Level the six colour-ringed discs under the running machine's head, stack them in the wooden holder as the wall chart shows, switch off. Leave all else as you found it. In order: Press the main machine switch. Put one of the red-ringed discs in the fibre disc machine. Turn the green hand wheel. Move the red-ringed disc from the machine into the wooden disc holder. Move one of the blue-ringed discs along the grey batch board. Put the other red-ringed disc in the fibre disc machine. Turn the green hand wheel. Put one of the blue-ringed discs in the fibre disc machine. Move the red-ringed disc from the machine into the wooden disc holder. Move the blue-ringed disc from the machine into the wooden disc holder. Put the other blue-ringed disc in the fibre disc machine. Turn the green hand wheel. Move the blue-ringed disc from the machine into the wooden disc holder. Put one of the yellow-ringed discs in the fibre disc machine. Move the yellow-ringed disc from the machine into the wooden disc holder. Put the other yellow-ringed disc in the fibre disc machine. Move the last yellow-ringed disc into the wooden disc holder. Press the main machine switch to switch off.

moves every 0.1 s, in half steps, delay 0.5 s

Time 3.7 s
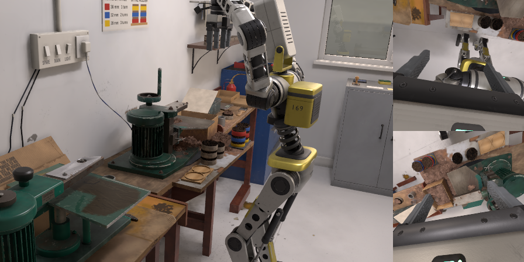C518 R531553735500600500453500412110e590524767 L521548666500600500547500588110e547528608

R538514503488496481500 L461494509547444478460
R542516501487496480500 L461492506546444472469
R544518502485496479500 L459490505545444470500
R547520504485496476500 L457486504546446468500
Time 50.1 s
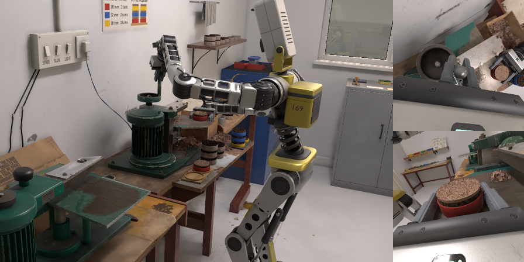C518 R511643754478500402402500522084e594636797 L460595737478585548591500541017e492583650

hold
hold
hold
hold
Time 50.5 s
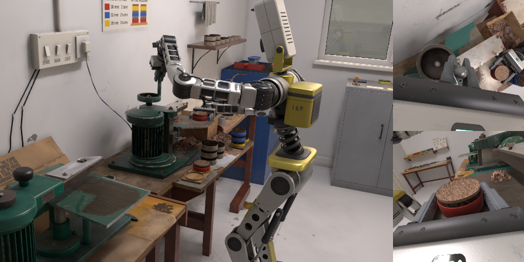C518 R511643754478500402402500522084e594636797 L460595737478585548591500541017e492583650

hold
hold
hold
hold
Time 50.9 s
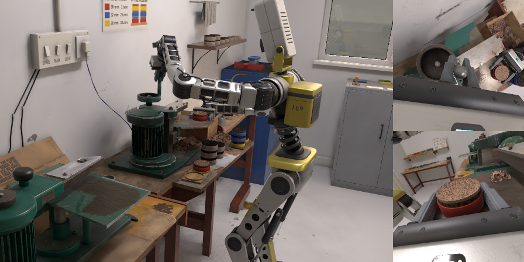C518 R511643754478500402402500522084e594636797 L460595737478585548591500541017e492583650

hold
hold
hold
hold
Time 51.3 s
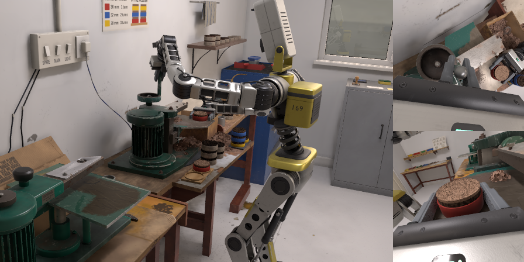C518 R511643754478500402402500522084e594636797 L460595737478585548591500541017e492583650

hold
hold
hold
hold
